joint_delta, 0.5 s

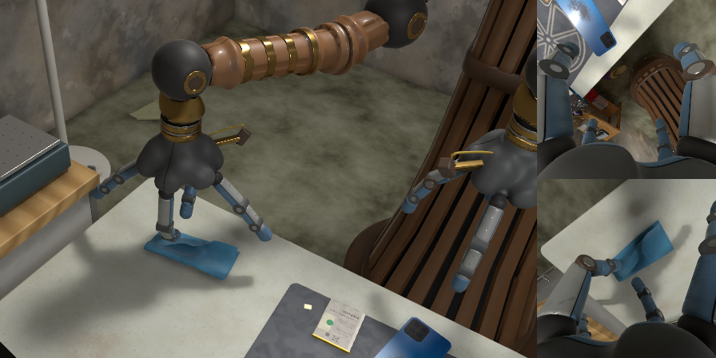R joints 11 21 15 74 -4 -94 -41, 658 -463 810, 2 2 -100, 97 26 3, 34, tips 0 -26 179, 146 0 157, 0 27 179, -146 0 158. L joints -29 7 -4 107 0 -113 123, 497 -26 909, 0 0 -100, 0 -100 0, 195, tips 0 110 179, 110 0 179, 0 -110 179, -110 0 179. Torso joints 527. Camera 1195 -78 1479, -70 -31 -65, -49 87 11

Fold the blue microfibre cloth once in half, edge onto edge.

R501517494453482521508500m500500500r500500500 L500500500499500500500500
